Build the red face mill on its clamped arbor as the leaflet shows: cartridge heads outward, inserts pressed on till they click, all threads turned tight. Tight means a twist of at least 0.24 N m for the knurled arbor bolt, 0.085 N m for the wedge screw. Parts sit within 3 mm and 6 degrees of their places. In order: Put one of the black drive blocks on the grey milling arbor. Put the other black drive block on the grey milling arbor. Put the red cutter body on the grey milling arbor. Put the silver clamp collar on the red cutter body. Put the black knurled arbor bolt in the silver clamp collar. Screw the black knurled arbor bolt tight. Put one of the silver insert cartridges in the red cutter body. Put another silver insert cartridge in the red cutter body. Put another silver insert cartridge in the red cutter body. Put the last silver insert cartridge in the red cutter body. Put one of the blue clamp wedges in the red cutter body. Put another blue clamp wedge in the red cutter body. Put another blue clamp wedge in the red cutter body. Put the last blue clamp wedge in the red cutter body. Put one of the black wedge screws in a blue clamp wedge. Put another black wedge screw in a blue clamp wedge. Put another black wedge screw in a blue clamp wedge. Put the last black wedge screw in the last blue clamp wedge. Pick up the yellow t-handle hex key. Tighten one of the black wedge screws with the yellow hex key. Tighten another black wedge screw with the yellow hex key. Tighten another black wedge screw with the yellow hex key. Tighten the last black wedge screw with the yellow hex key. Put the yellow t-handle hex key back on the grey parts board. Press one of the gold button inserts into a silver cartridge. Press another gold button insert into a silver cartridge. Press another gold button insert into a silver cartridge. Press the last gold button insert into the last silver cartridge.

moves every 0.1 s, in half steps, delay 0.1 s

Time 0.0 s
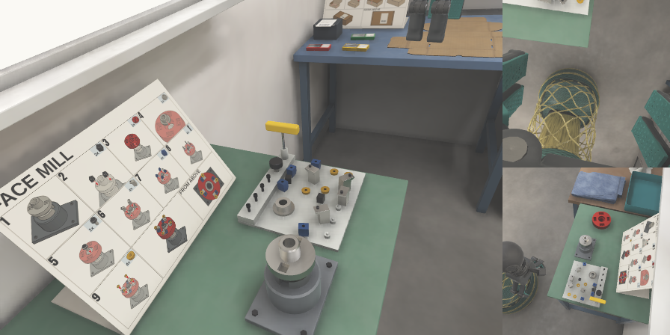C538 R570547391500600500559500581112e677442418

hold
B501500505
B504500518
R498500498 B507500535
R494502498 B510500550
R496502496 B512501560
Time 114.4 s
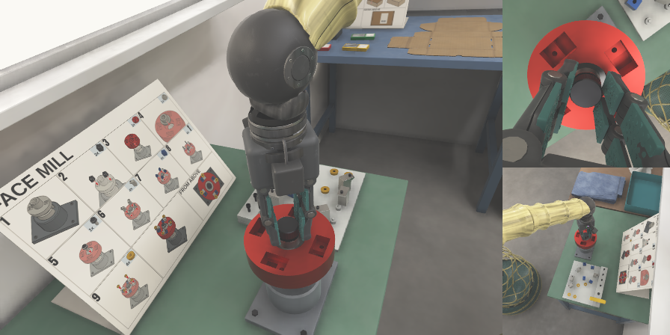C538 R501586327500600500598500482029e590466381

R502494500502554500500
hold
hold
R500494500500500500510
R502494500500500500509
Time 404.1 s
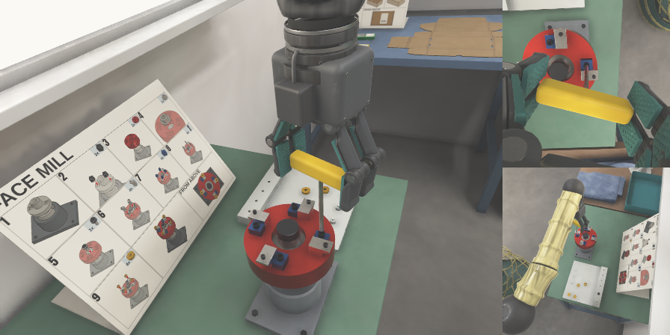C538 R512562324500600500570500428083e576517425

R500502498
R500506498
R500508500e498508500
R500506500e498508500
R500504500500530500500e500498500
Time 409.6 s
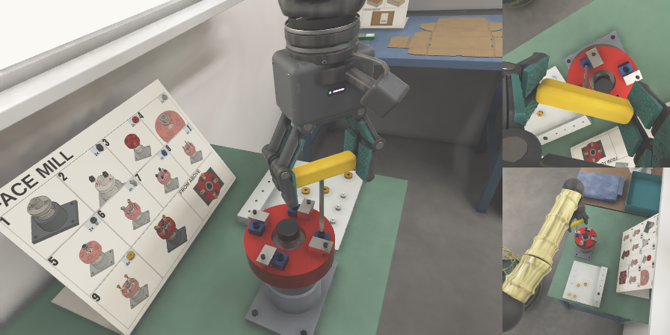C538 R512562323500600500413500451083e579505424

R501500498500396500500e489534505
R500500500502398500500e491532506
R499500502500396500500
R500500500500396498500e493528504
R502500500500396500500e490530502
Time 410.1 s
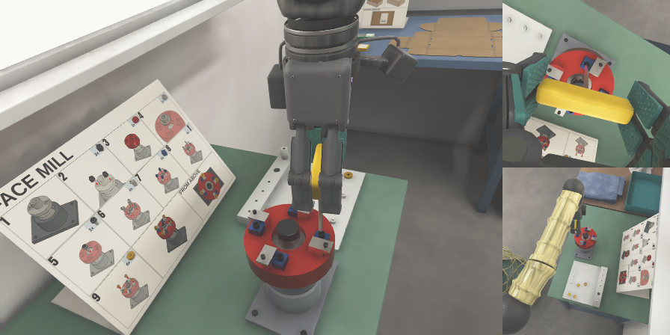C538 R512562323500600500493500400083e577513425

R500502500502398500500e492528502
R500500500502398500500
R500500498500406500500e494522501
R500498498500446500500
R500500500500484500500
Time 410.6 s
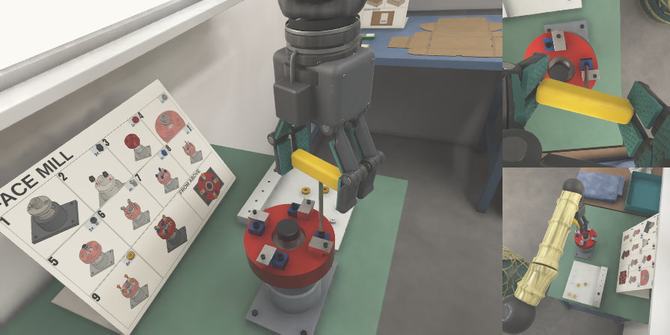C538 R512562324500600501569500428083e575519425

R500500500500498500500
hold
hold
R500504500
R500506498500498500500
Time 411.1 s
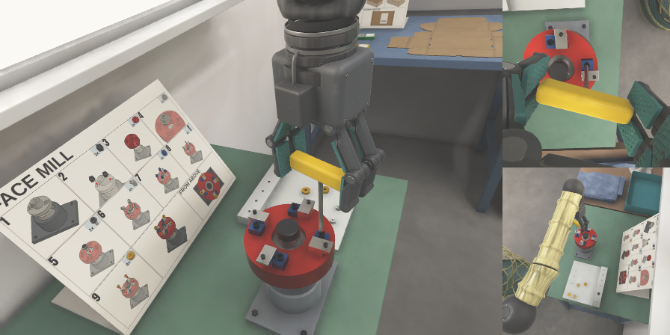C538 R512563324500600500570500428083e575519425

R500506498
R500506500500510500500
R500504500500548500500e502496501
R500502500500582500500
R500502500500596502500e506480501
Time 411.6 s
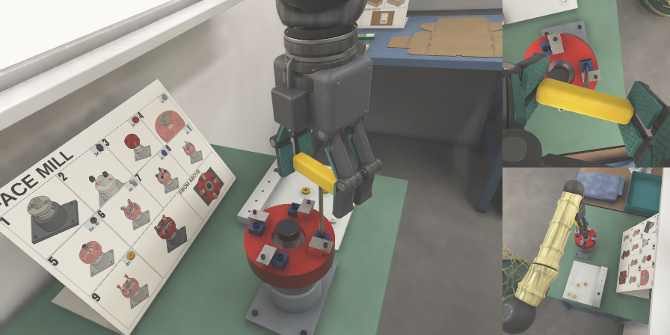C538 R512564323501600500534500406083e576517425

R502500500500600502500
R500500500500600502500e505476497
R500500500500600500500
R500500500500600500500e507474496
R500498500500604502500e507474496
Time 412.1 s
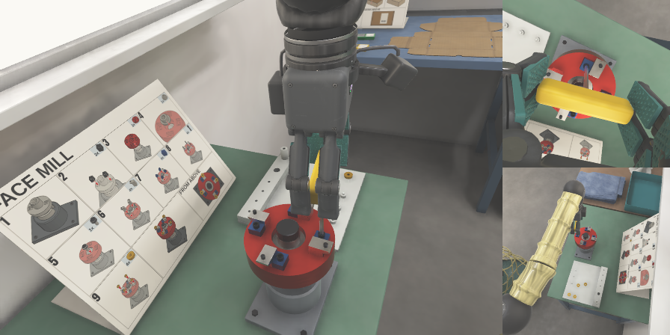C538 R512564323500600499442500418083e578511425

R501498498502604501500
R500498498502604500500e510464491
R500498498502604500500e508472492
R500498500500604502500
R500498500500604502500e512464491
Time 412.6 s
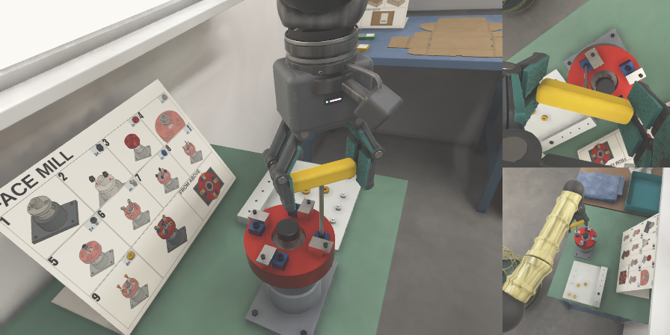C538 R512564323500600499400500494083e580502423

R500498500500606502500
R500498500500604500500e511464487
R500498500502604500500e509466486
R500498500502604500500
R500498500502604500500e514458480
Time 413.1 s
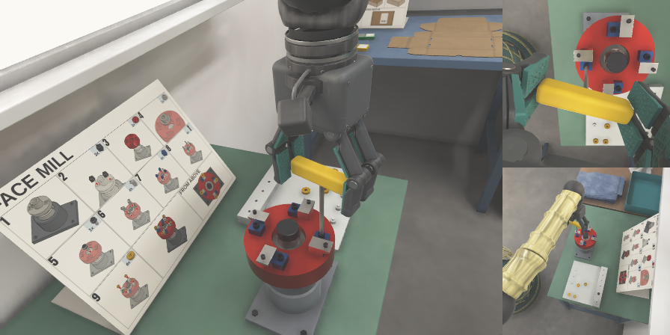C538 R512565323500600499442501581083e584492420

R500498500502600501500
R500498500500564500500e509474488
R500498500500522500500
hold
hold
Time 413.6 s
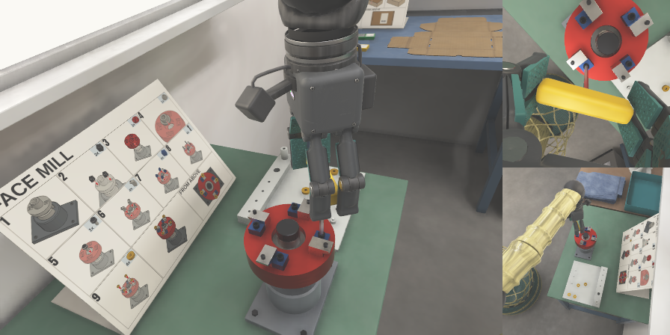C538 R512565323500600499487501599083e586487417

R500498500502508500500
R500498500502528500500
R500498500500542502500e506484492
R500498500500544502500
R500498500500536500500
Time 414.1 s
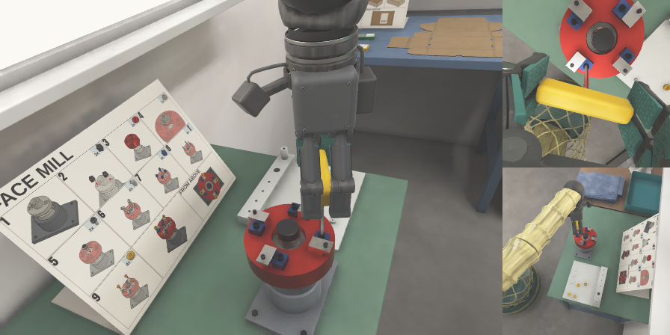C538 R512565323500600499517501599083e587484415

R500498500502518500500
hold
hold
R500496500500502500500
hold
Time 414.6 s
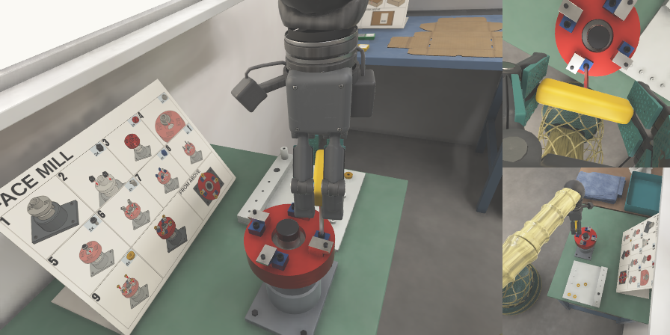C538 R512565323500600500522500598083e587482415

R500496500
R500496500500504502500
R500496500500512502500
R500496500500520500500e503494495
R500496500502524500500
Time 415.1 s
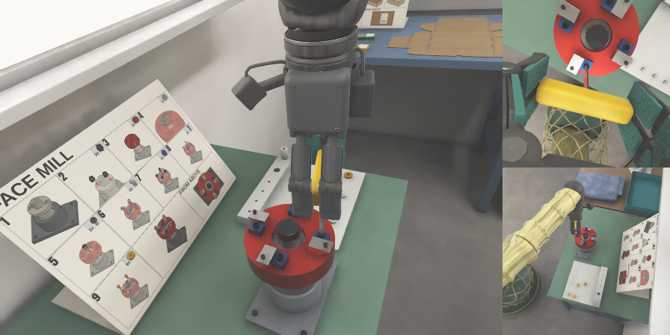C538 R512565323500600500530500596083e588482414

R500496500500520502500
R500496500500510502500
hold
hold
R500496500502488501500
